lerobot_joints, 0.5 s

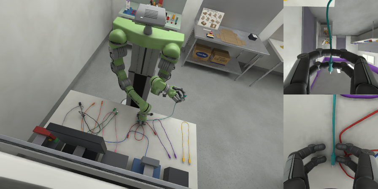R joints -48 -4 46 62 131 131 159, 372 122 -2, 1 -1 -100, 93 37 0, 23, tips 18 -19 131, 18 19 131, -18 20 130, -18 -19 131. L joints -15 -24 47 132 23 152 54, 270 385 359, 1 94 -35, -100 2 0, 0, tips 19 5 129, 18 -4 130, -18 -10 129, -18 11 129. Torso joints 745. Base. Camera 893 94 1124, -59 -2 -81, -23 96 14
{"right_j1.pos": -48.2, "right_j2.pos": -3.8, "right_j3.pos": 45.7, "right_j4.pos": 61.9, "right_j5.pos": 131.2, "right_j6.pos": 131.2, "right_j7.pos": 158.5, "right_grip.pos": 18, "right_thumb_x.pos": 18.2, "right_thumb_y.pos": -19.4, "right_thumb_z.pos": 130.6, "right_index_x.pos": 18.4, "right_index_y.pos": 19.5, "right_index_z.pos": 130.6, "right_middle_x.pos": -18.4, "right_middle_y.pos": 19.5, "right_middle_z.pos": 130.4, "right_ring_x.pos": -18.4, "right_ring_y.pos": -19.2, "right_ring_z.pos": 130.8, "left_j1.pos": -14.9, "left_j2.pos": -24.4, "left_j3.pos": 47.0, "left_j4.pos": 132.3, "left_j5.pos": 23.2, "left_j6.pos": 151.6, "left_j7.pos": 53.8, "left_grip.pos": 0, "left_thumb_x.pos": 18.9, "left_thumb_y.pos": 5.2, "left_thumb_z.pos": 128.8, "left_index_x.pos": 18.4, "left_index_y.pos": -3.9, "left_index_z.pos": 129.7, "left_middle_x.pos": -18.4, "left_middle_y.pos": -10.1, "left_middle_z.pos": 128.6, "left_ring_x.pos": -18.4, "left_ring_y.pos": 10.6, "left_ring_z.pos": 128.6, "t1.pos": 744.5, "forward.pos": 0.0, "left.pos": 0.0, "turn_left.pos": 0.0}

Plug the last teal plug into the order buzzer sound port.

{"right_j1.pos": -48.3, "right_j2.pos": -3.7, "right_j3.pos": 45.7, "right_j4.pos": 61.8, "right_j5.pos": 131.2, "right_j6.pos": 131.2, "right_j7.pos": 158.5, "right_grip.pos": 9, "right_thumb_x.pos": 18.2, "right_thumb_y.pos": -13.3, "right_thumb_z.pos": 130.6, "right_index_x.pos": 18.4, "right_index_y.pos": 12.9, "right_index_z.pos": 130.5, "right_middle_x.pos": -18.4, "right_middle_y.pos": 13.1, "right_middle_z.pos": 130.4, "right_ring_x.pos": -18.4, "right_ring_y.pos": -12.3, "right_ring_z.pos": 130.9, "left_j1.pos": -14.9, "left_j2.pos": -24.4, "left_j3.pos": 47.0, "left_j4.pos": 132.3, "left_j5.pos": 23.2, "left_j6.pos": 151.6, "left_j7.pos": 53.8, "left_grip.pos": 0, "left_thumb_x.pos": 18.5, "left_thumb_y.pos": -14.9, "left_thumb_z.pos": 112.0, "left_index_x.pos": 18.4, "left_index_y.pos": 27.6, "left_index_z.pos": 98.5, "left_middle_x.pos": -18.4, "left_middle_y.pos": 20.5, "left_middle_z.pos": 101.9, "left_ring_x.pos": -18.4, "left_ring_y.pos": -21.3, "left_ring_z.pos": 101.8, "t1.pos": 744.4, "forward.pos": 0.0, "left.pos": 0.0, "turn_left.pos": 0.0}
